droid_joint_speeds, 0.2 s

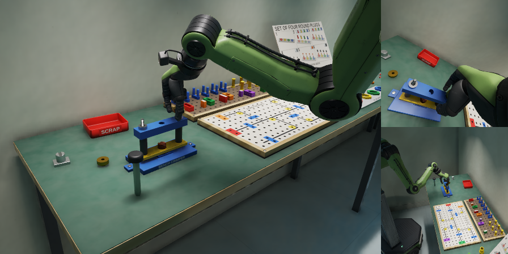R joints 3 27 114 -92 50, 464 -348 890, 0 0 -100, 70 -71 0, 23, tips 15 20 124, 15 72 125, 6 43 74, -10 40 66. Torso joints 748. Base. Camera 208 303 1174, 28 -86 -42, -95 -32 2

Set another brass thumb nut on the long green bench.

[0.00, 0.22, -0.11, -0.13, 0.49, 0.76, 0.000, 0.000, 0.000, 0.002, 0.008, 0.001, 0.000, 0.000, 0.000, 0.000, 0.000, 0.000, 0.000, 0.000, 0.000, 0.00]
